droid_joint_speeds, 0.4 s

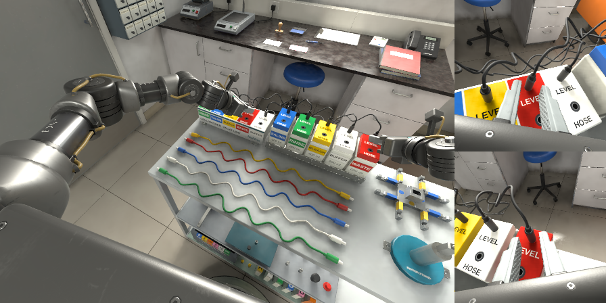R joints 94 52 -114 106 -19 -29 -71, 671 -285 150, 76 26 -59, 32 -95 0, 26. L joints 74 33 -88 77 -25 -10 -97, 747 146 102, 63 -50 -59, -63 -78 0, 26. Torso joints 740. Base. Camera 125 24 610, 59 20 -78, 32 -95 0

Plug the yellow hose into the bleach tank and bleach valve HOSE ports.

[0.47, -0.04, -0.12, 0.13, -0.76, 0.78, 0.06, 0.77, 0.43, 0.13, -0.21, 0.05, -0.83, 0.62, -0.21, 0.77, -0.005, 0.000, 0.000, 0.000]
